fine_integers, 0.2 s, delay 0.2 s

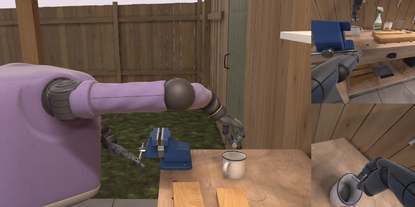R 583 -448 1017, 4 -5 -100, 71 -71 6, 3, tips 17 32 105, 26 50 106, 7 50 106. L 305 -120 886, -46 -45 -76, -76 65 7, 26, tips 52 -88 63, 26 -130 85, 7 -130 85. Camera -367 -1100 1455, 64 73 -25, 74 -67 -3
58333,-44830,101702,28463,11772,227,293,1711,3152,10537,2632,5003,10613,718,5007,10614,30471,-12006,88587,10556,-22224,2973,2639,5160,-8775,6330,2632,-12974,8480,718,-12974,8480

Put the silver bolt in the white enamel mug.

58629,-45270,98134,28431,11758,280,0,2192,6403,8693,2632,2800,9315,718,3840,10044,30465,-11974,88567,10553,-22222,2969,2623,5137,-8784,6329,2632,-12996,8529,718,-12978,8494
